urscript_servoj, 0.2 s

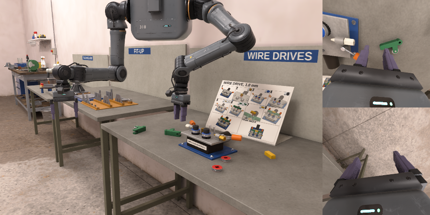R joints -2 0 16 102 10 -98 113, 407 -367 137, 4 1 -100, 65 -76 2, 94. L joints 57 39 -116 123 -58 -48 -54, 199 158 109, 3 -3 -100, -63 -78 0, 42. Torso joints 633. Base. Camera 1463 452 442, -93 -29 -21, -29 96 -1
servoj([-0.0358, -0.0055, 0.2880, 1.7746, 0.1757, -1.7074, 1.9670]) # right
rq_move(0) # right
servoj([0.9926, 0.6802, -2.0213, 2.1383, -1.0100, -0.8302, -0.9386]) # left
rq_move(142) # left
set_torso([0.633])
set_base([0.000, 0.000, 0.0000])

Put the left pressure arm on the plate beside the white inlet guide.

servoj([-0.0358, -0.0058, 0.2879, 1.7770, 0.1757, -1.7097, 1.9670]) # right
servoj([1.0200, 0.6218, -2.0892, 2.1255, -0.9776, -0.8326, -1.1446]) # left
set_torso([0.632])
set_base([0.000, 0.000, 0.0001])
